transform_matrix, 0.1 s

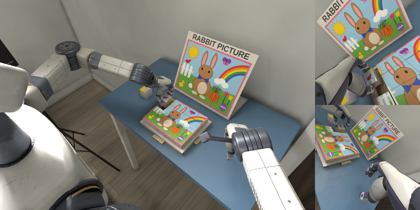R 502 -271 982, 0 1 -100, 87 50 0, 54, tips 15 13 124, 24 81 125, 7 82 125, -10 40 66, -22 39 59. L 584 101 923, 0 0 -100, -100 0 0, 40, tips 15 -19 124, 24 -74 125, 6 -74 125, -10 -43 55, -22 -42 51. Base. Camera 127 -376 1588, 44 52 -73, 69 -72 -10
right matrix: -0.501 0.866 0.001 0.502 0.866 0.501 0.007 -0.271 0.005 0.005 -1.000 0.982; gripper: 0.054; thumb: 0.015 0.013 0.124; index: 0.024 0.081 0.125; middle: 0.007 0.082 0.125; ring: -0.010 0.040 0.066; little: -0.022 0.039 0.059
left matrix: 0.001 -1.000 -0.002 0.584 -1.000 -0.001 -0.004 0.101 0.004 0.002 -1.000 0.923; gripper: 0.040; thumb: 0.015 -0.019 0.124; index: 0.024 -0.074 0.125; middle: 0.006 -0.074 0.125; ring: -0.010 -0.043 0.055; little: -0.022 -0.042 0.051
base: 0.000 0.000 0.000

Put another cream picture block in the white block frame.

right matrix: -0.501 0.866 0.002 0.502 0.866 0.501 0.007 -0.271 0.005 0.005 -1.000 0.982; index: 0.024 0.082 0.125
left matrix: 0.000 -1.000 -0.003 0.584 -1.000 0.000 -0.005 0.100 0.005 0.003 -1.000 0.921; gripper: 0.025; thumb: 0.017 -0.039 0.120; index: 0.023 -0.063 0.123; middle: 0.006 -0.064 0.122; ring: -0.010 -0.043 0.056
